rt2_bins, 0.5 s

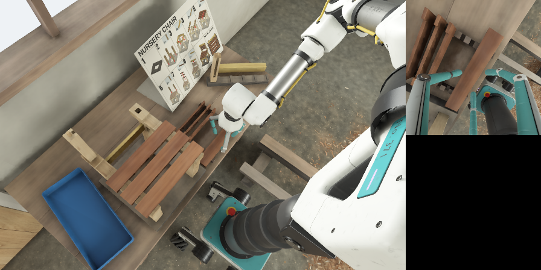R 293 -205 24, 0 0 -100, -100 1 0, 67, tips 0 -40 200, 35 20 199, -35 20 199. Base. Camera 176 205 966, 18 -36 -92, -79 -60 8

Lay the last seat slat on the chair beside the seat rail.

0 128 128 126 128 129 128 156 128 128 128 128 128 128 128 128 128 128 128 128
